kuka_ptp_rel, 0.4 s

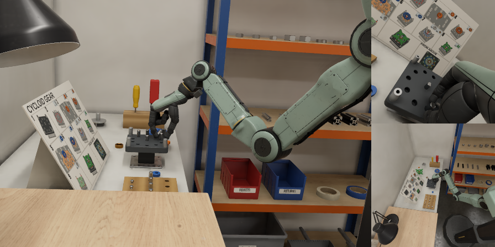R joints -27 33 95 25 -95 -32, 597 379 103, 2 3 -100, 36 93 4, 7, tips 19 38 148, 21 75 150, 8 53 78, -13 50 69. Torso joints 538. Base. Camera -629 715 487, 91 -31 -26, -31 -95 7

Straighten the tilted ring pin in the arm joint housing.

PTP_REL {A1 0.00, A2 1.06, A3 0.41, A4 -0.01, A5 -1.67, A6 1.65}
GRIP(10.0)
SET_middle({middle_x -0.5, middle_y -0.6, middle_z 7.4})
SET_ring({ring_x 0.0, ring_y -1.0, ring_z 7.4})
